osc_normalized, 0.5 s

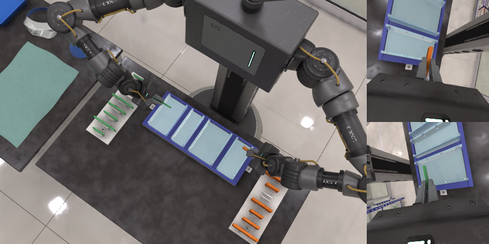R 302 -179 101, -31 47 -83, 94 2 -34, 5. L 275 245 100, -20 -48 -86, -97 2 22, 9. Base. Camera 712 204 1454, -27 -18 -95, -57 82 1

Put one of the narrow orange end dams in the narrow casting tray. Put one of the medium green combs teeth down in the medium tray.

[-0.031, 0.185, -0.135, 0.026, 0.103, 0.011, 0.99, -0.119, -0.183, -0.124, -0.017, 0.078, 0.000, 0.99, 0.000, 0.000, 0.000]
